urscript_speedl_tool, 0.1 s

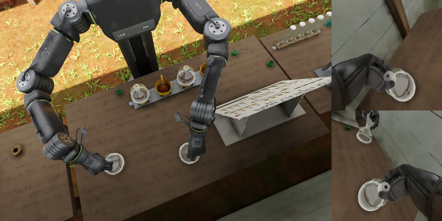R -298 723 78, 5 100 7, 82 0 -57, 21, tips 13 21 105, 20 54 105, 6 55 105, -8 36 49, -18 35 44. L 39 725 121, -8 100 0, 7 0 100, 21, tips 13 -21 104, 20 -55 106, 5 -55 105, -8 -34 48, -18 -34 44. Base. Camera 841, -8 92 38, 100 8 0

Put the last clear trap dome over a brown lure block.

speedl(in_tool([0.214, -0.081, -0.101, 0.12, 0.02, -0.49]), a=5) # right
rq_move(237) # right
set_thumb([0.000, 0.012, -0.010]) # right
set_index([0.000, 0.000, 0.000]) # right
set_middle([0.000, 0.000, 0.000]) # right
set_ring([0.000, 0.003, -0.012]) # right
set_little([0.000, 0.000, 0.000]) # right
speedl(in_tool([0.060, 0.176, -0.121, 0.01, -0.01, 0.11]), a=5) # left
rq_move(236) # left
set_thumb([0.000, 0.000, 0.000]) # left
set_index([0.000, 0.000, 0.000]) # left
set_middle([0.000, 0.000, 0.000]) # left
set_ring([0.000, 0.000, 0.000]) # left
set_little([0.000, 0.000, 0.000]) # left
set_base([0.000, 0.000, 0.00])
